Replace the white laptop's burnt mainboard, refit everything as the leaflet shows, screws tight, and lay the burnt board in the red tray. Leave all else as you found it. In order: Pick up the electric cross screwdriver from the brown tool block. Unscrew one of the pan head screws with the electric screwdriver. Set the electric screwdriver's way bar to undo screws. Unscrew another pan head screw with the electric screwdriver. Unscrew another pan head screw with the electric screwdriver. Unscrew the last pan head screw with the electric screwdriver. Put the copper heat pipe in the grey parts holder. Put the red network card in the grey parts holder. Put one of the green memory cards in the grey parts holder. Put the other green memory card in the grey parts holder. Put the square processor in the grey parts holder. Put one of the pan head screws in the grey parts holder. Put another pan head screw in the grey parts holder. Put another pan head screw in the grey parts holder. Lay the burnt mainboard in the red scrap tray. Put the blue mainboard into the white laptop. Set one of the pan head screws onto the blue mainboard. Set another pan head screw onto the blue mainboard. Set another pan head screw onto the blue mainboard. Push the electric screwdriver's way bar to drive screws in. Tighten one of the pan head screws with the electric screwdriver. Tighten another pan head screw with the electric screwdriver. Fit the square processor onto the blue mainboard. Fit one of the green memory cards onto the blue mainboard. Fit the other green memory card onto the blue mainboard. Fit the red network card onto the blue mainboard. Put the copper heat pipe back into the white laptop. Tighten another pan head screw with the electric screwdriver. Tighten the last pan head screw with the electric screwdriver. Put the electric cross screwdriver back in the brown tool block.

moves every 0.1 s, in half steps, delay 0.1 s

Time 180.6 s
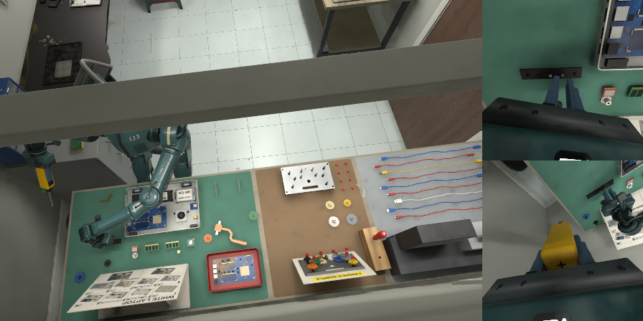C567 R275799356485582445596500474042e224788417 L322874303500600500599500487014e388814340

L499514502
L499522504
L499526504
L499522504
L500514500
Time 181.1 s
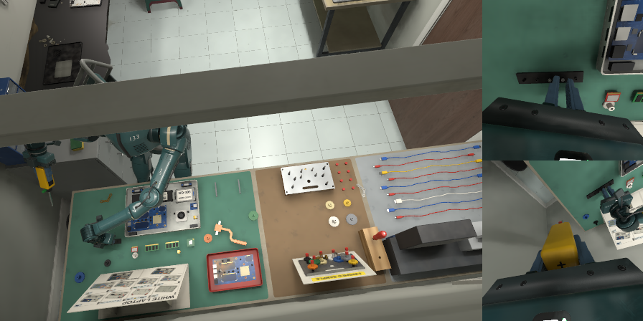C567 R275799356485582445596500473042e224788417 L322879304500600500599500487014e388816341

L500506500
hold
hold
hold
L500500500500502500495
hold
